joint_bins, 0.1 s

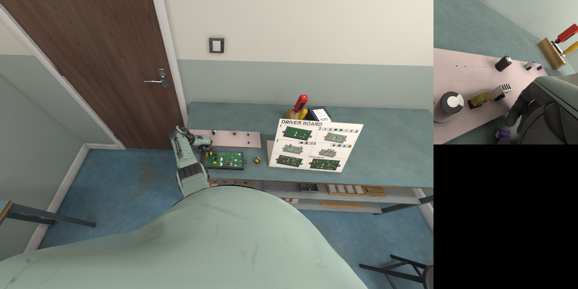R joints -35 34 39 -40 -80 88, 620 222 6, -12 -14 -98, 69 -73 2, 10, tips 22 35 129, 24 77 130, 8 52 90, -13 49 80. Torso joints 790. Base. Camera 99 17 936, 52 12 -84, 23 -97 0

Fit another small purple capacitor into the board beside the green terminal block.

128 130 123 128 130 130 23 128 128 128 128 128 128 128 128 128 128 128 128 128 128 128 128
